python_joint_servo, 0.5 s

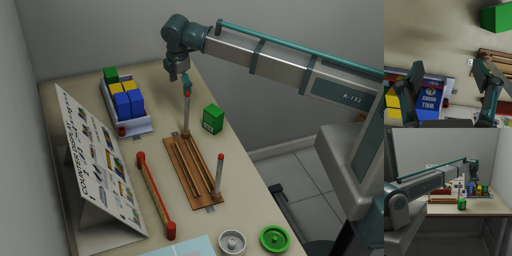R joints -59 93 129 129 -5 -96 -57, 433 591 993, 4 -9 -99, -91 -43 0, 74. Torso joints 691. Base. Camera -703 764 1963, 69 -13 -71, -15 -99 4
arm.servo_j([-1.023, 1.624, 0.129, 0.129, -0.084, -1.681, -0.994])
arm.gripper.move(0.074)
torso.move(0.691)
base.move(0.000, 0.000, 0.000)

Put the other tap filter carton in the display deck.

arm.servo_j([-1.000, 1.596, 0.064, 0.064, -0.009, -1.600, -1.193])
